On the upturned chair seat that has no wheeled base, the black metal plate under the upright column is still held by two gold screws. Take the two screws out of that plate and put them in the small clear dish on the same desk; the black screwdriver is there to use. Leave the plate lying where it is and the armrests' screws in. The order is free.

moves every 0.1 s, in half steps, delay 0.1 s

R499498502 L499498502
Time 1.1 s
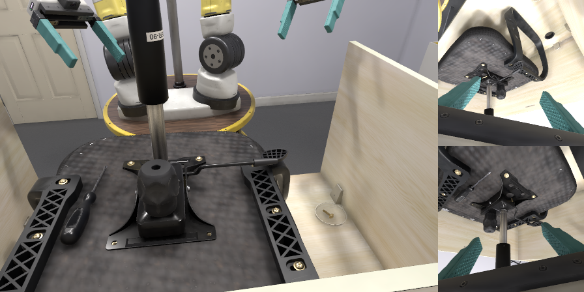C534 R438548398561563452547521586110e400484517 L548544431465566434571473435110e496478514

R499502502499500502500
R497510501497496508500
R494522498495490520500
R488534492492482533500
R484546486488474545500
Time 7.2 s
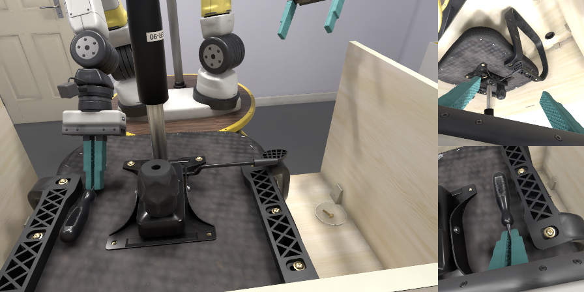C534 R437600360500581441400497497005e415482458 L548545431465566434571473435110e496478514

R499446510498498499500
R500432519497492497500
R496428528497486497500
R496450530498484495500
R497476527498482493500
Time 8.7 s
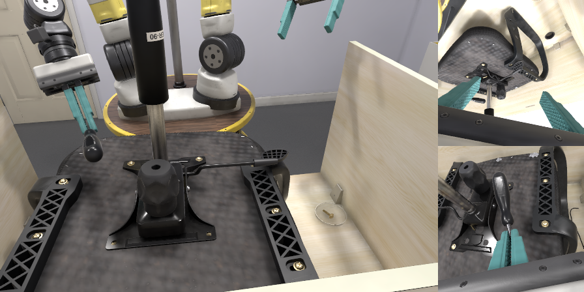C534 R433578379540573445413511452005e403479490 L548544431465566434571473435110e496478514

R500482547493466489500
R509484548494466487500
R516486546494464487500
R523486542494464487500
R532488541494466487500
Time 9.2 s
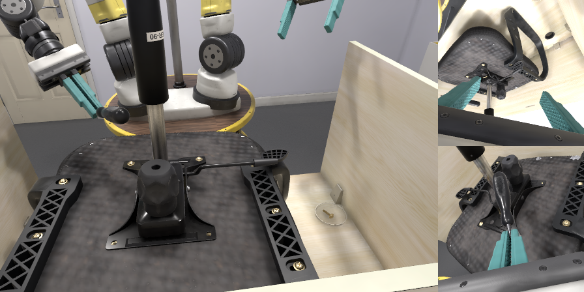C534 R435574392564564457435516426005e399480493 L548544431465566434571473435110e496478514

R540490542494466487500
R547490540494464487500
R552490538494464487500
R556490539494466487500
R556490539494466487500
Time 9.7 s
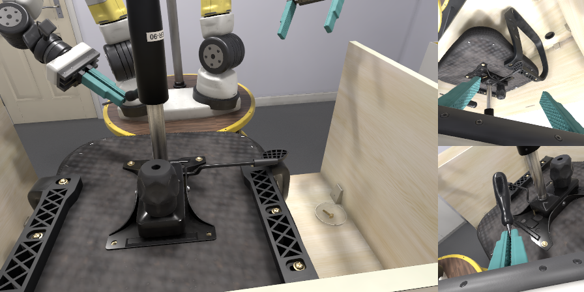C534 R447572402582553479465517408005e402480485 L548544431465566434571473435110e496478514

R551492535496468488500
R544494531495472490500
R534494525496478492500
R523494519498486493500
R511496510499492496500
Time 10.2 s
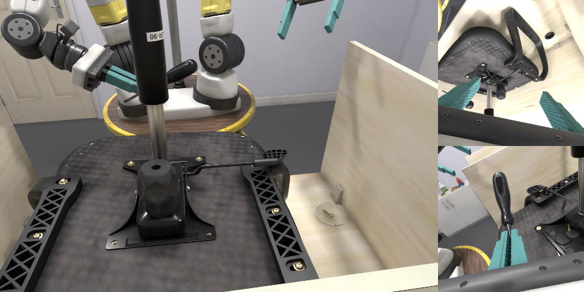C534 R459570410589545499491515402005e407480475 L548544431465566434571473435110e496478514

R504498506
hold
hold
hold
L496500499499504497500
L489502488498516495500
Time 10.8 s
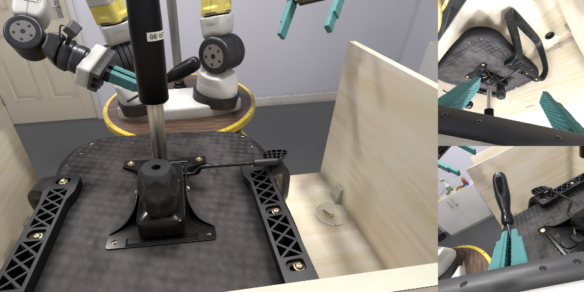C534 R460570410590544501493515401005e408480473 L548544431465566434571473435110e496478514

L475508474497532490500
L461512461495548485500e542496470
L443514450487564483500e551496457
L430516446481578483500e564500451
L418516445474588484500e573504445
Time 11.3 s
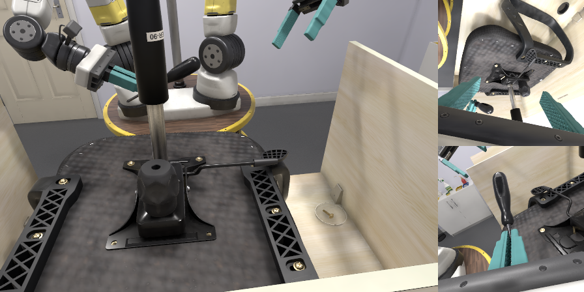C534 R460570410590544501493515401005e408480474 L538548420447567448533460414110e505478508

L406512448468594489500e575508439
L400508454462596495500
L398504464457594502500
L403498474453588507500
L413492482454578511500e553522440
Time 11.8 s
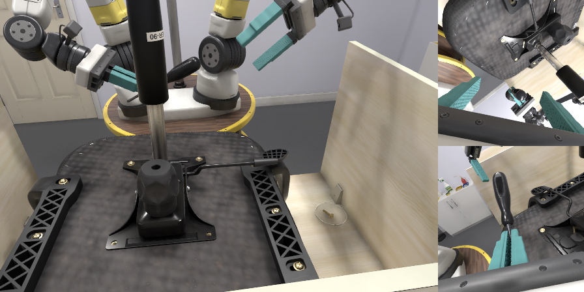C534 R460570410590544501493515401005e408480474 L512550408421560487459433439110e524480491

L426490488459566513500e548522449
L443490494467552514500e539520456
L456492499474536512500
L476494502485520507500
L490496503494508504500
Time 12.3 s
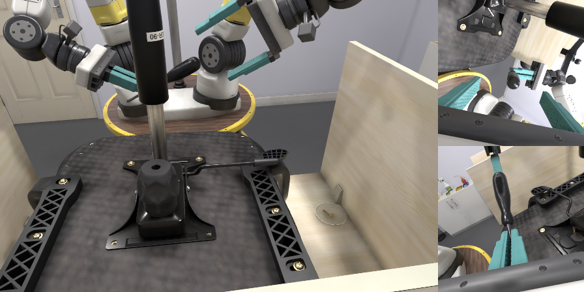C534 R460570410590544501493515401005e408480474 L496548405414551511448415488110e534485479

hold
hold
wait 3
L499498504
hold
hold
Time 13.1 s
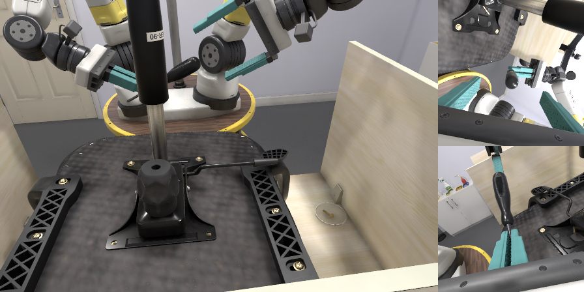C534 R460570410590544501493515401005e408480474 L495548405414550512449415490110e534486478

hold
L488506504498500499460
L474514508498500499460
L459522509501500498460
L448530509501502498460
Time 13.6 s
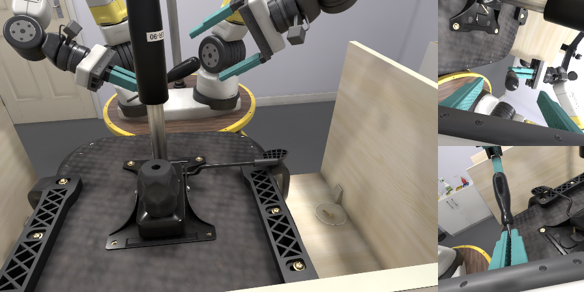C534 R460570410590544501493515401005e408480474 L491550406414550512449415490089e533485478

L437536510501502498472
L433538510
L434538513
L438536512499500497500
L450528510
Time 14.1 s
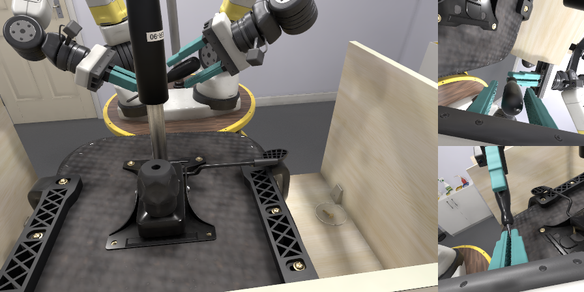C534 R460570410590544501493515401005e408480474 L474560408415551514448415490050e531485477

L461520507
L475514506
L483510505
hold
L497500501
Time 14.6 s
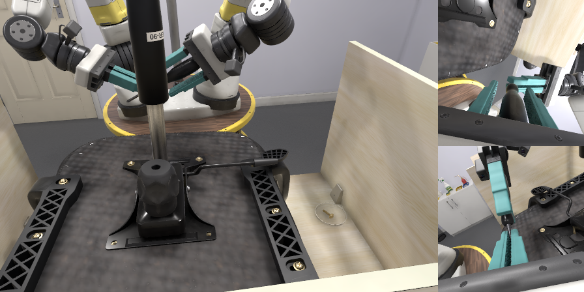C534 R460570410590544501493515401005e408480474 L466565409415552514447416491050e530485475

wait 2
L499498504500500500460
L499498504500500500460
L499500502500500500460
L501500503500500500460
hold
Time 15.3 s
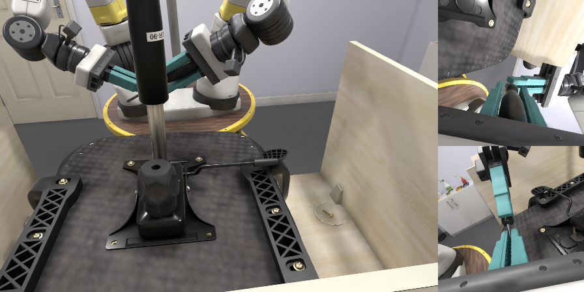C534 R460570410590544501493515401005e408480474 L466565409415551513447415490028e530485475

hold
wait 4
R497498501500500500540
R497498501500500500540
R499498502498500499540
R499498502498500499540
